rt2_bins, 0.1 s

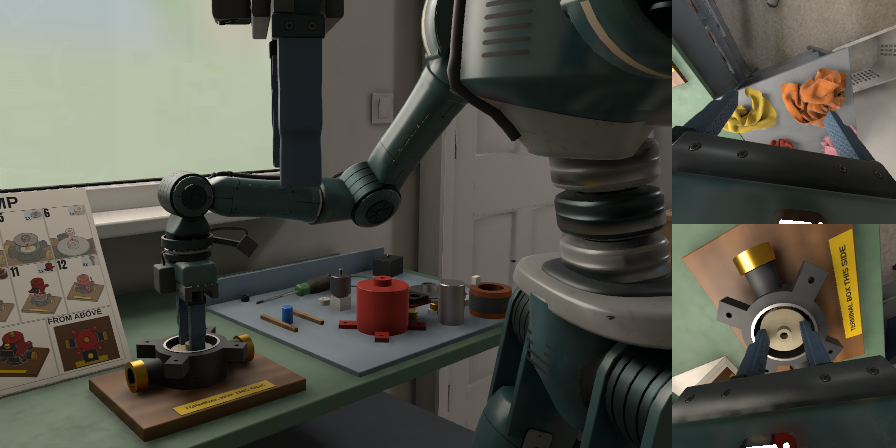R 462 -232 70, 0 0 -100, -39 92 0, 40. L 345 282 365, 0 0 -100, 0 100 0, 110. Base. Camera 369 683 393, -12 -98 -17, -99 12 0

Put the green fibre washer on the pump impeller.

0 128 128 134 128 128 128 163 128 128 128 128 128 128 0 128 128 128
